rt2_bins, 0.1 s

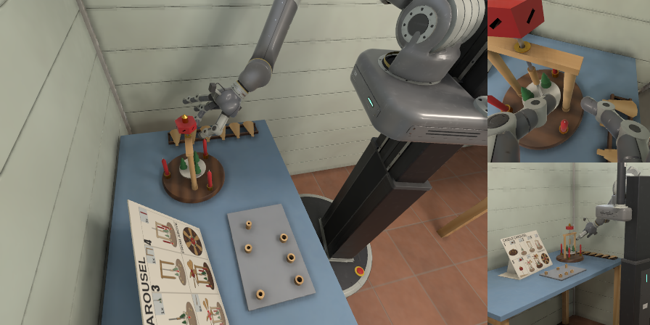R 598 -87 180, 69 34 -64, 46 -89 2, 34, tips 0 -30 176, 30 124 157, 0 27 178, -30 124 157. Base. Camera 473 573 774, -4 -65 -76, -100 -1 6

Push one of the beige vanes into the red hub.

0 124 125 130 119 132 133 198 128 128 128 128 128 128 128 128 128 128 128 128 128 128 128
